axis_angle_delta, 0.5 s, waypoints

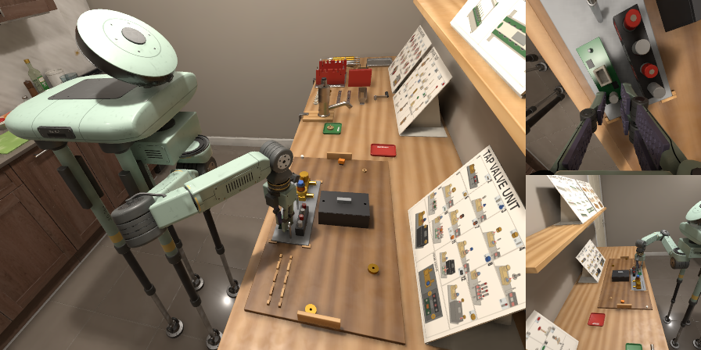R 536 -85 59, 0 0 -100, 90 -44 0, 21. Base. Camera 723 -694 727, -28 75 -60, 96 26 -12

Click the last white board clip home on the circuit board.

position: -0.1 6.7 6.4; rotation: 0.02 -0.04 1.00 4.6; gripper: 3.0
base: 0.0 0.0 0.0
